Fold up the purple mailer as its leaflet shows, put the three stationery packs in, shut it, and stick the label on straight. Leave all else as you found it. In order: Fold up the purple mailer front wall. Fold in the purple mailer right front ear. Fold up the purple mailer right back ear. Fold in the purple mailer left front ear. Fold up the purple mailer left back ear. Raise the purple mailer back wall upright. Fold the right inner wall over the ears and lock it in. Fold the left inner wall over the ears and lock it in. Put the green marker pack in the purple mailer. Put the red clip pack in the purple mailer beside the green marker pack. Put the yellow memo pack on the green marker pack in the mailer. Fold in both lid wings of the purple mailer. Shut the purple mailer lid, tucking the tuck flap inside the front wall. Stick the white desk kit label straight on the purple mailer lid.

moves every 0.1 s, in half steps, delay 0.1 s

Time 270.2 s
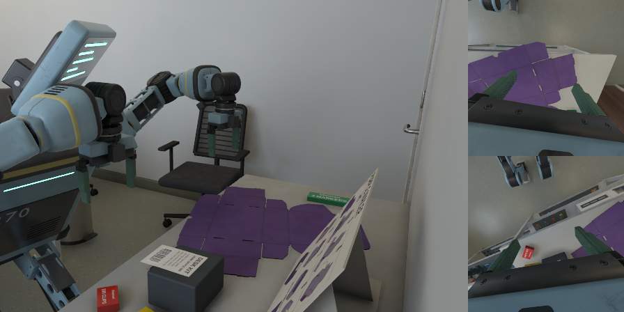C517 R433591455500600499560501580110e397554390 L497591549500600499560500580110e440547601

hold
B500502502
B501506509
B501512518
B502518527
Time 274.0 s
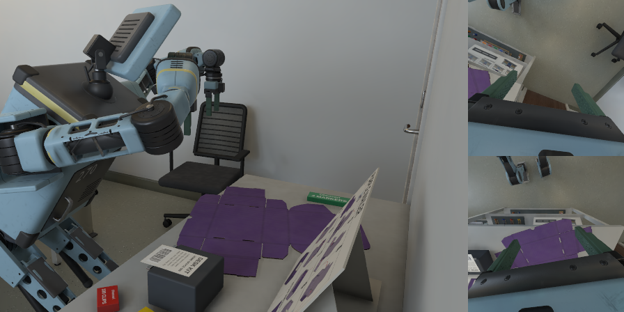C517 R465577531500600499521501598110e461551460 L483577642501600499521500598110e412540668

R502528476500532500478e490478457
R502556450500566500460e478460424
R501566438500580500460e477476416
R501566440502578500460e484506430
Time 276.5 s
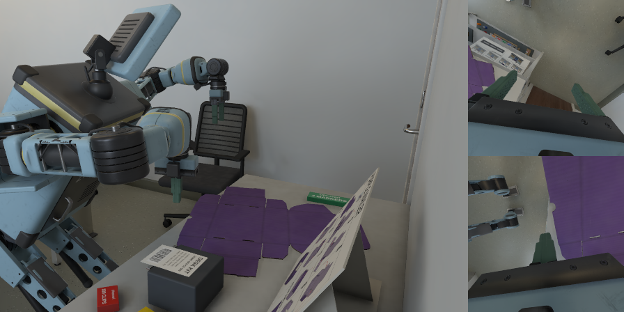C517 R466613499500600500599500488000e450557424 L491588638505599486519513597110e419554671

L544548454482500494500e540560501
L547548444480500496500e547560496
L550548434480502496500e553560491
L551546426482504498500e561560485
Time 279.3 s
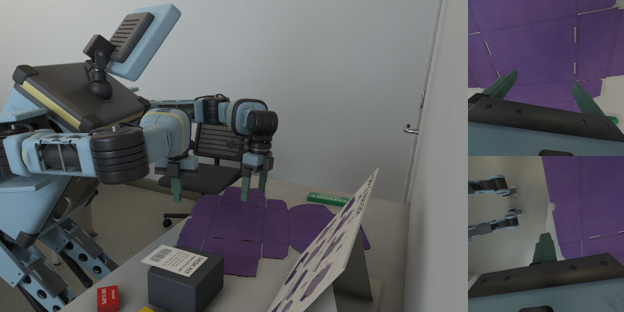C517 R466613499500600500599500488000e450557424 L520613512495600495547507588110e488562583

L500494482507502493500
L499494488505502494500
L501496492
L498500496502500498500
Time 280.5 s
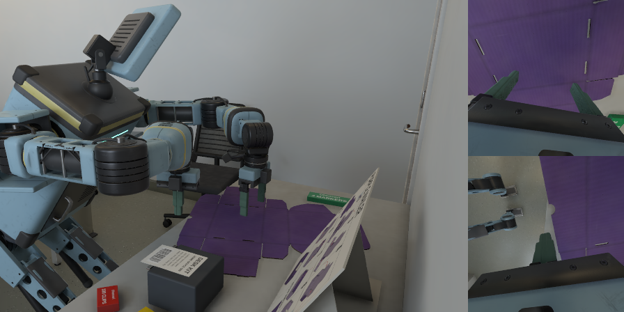C517 R467626498500600500599500488000e451565424 L520625507499600500548500588104e488567578

R502528500 L500540500e500522498
R502514500 L500520500e500510500
L500516502500500500500
hold
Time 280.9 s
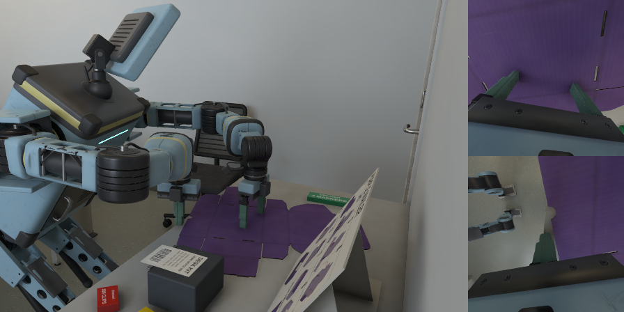C517 R467631498500600499599500488000e451567424 L520630507500600499548501588104e488569577

hold
R506504499
R512502497
R516502497
R514498497
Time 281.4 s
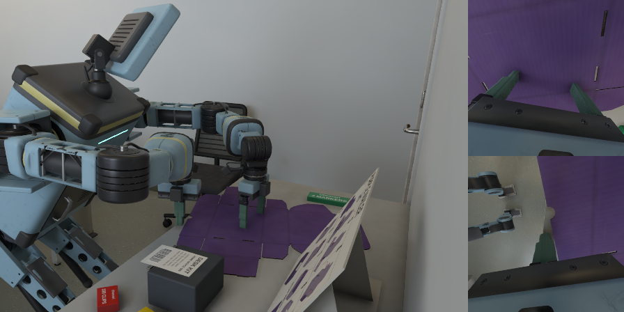C517 R469631498500600500599500488000e451567424 L520630507500600499548501588104e488569578

R514484497502500496500
R514466497505500492500
R522454498507502485500
R533450495506502474500
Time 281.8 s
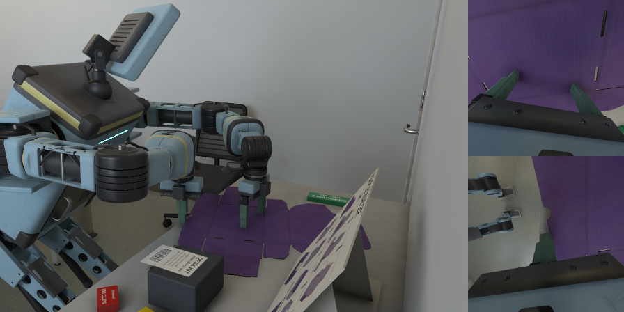C517 R470626497503600502599498488000e450565422 L520630507500600499548501588104e488569578

R547454492507502462500
R557466489506504456500
R563480487506504458500e484490479
R567492486505506462500e487498483
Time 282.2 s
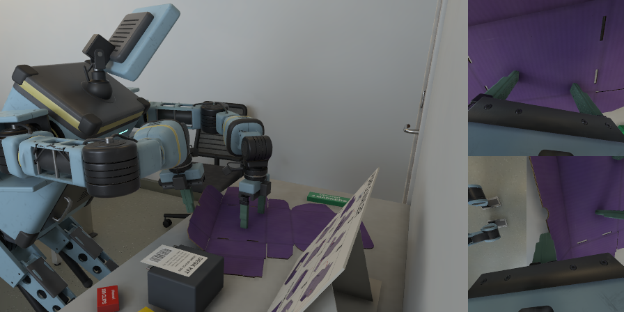C517 R479618496528596506595473486000e447561417 L520630507501600499548501588104e488569578

R568504484504504472500e491508487
R563510485502504480500e497510494
R558518485499504484500e502516502
R547526486497502488500e504522502
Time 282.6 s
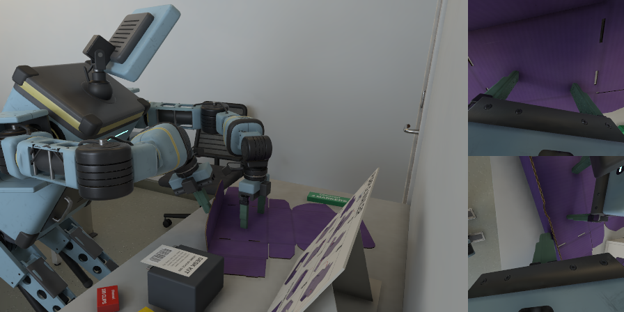C517 R492618494546589508588456483000e446563416 L520630507500600499548501588104e488569578

R527522490e502514500 L498516502502502502500
R507512493
R471508487504500504500
R440510479507500511500
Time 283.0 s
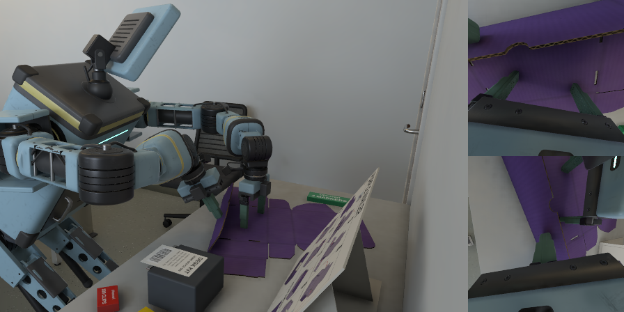C517 R495621492549587507586452484000e445565414 L520630507500600499548501588104e488569578

R431518466511498517500
R436524454512496523510
R441522445516494527507e429508438
R445516439518492528518e417506435
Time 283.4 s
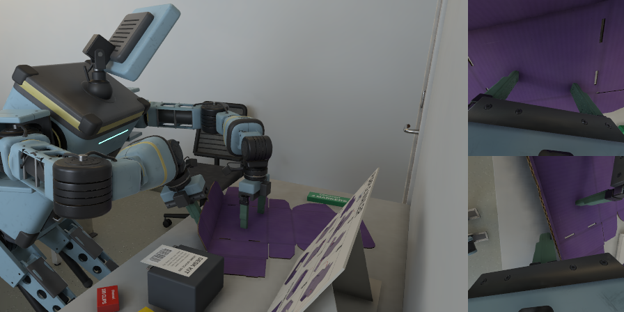C517 R481625484537592515592466482007e432568402 L520630507500600499548501588104e488569578

R456510434518492526500e415506440
R471506435516494523535
R506498456509496515500
R536492481503498506527
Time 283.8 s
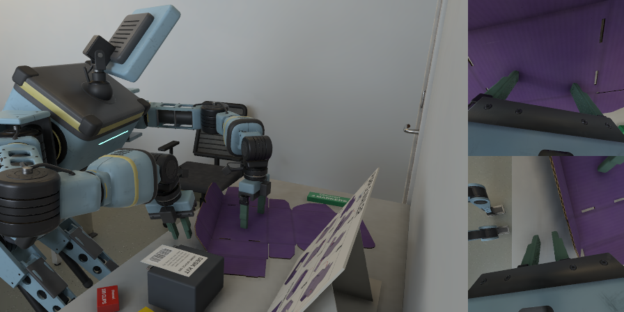C517 R472627471519594529598485484038e418569393 L520630507500600499548501588104e488569578

R548492498504500502500
R548494506510502499527
R540496524518500498500
R531496541524500498503
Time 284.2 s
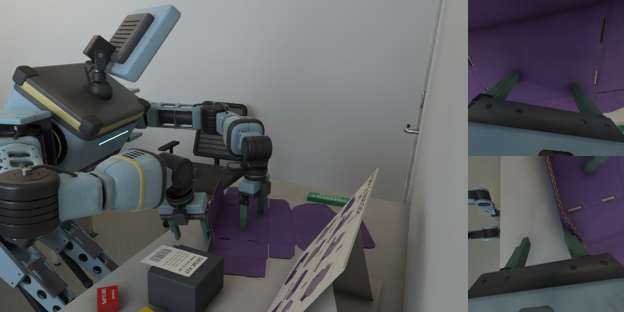C517 R482625471518592534598487483079e422570395 L520630507500600499548501588104e488569578

R523500556524498502500e523512514
R519502564518496506480
R513502557509494507500
R507502541503494508473
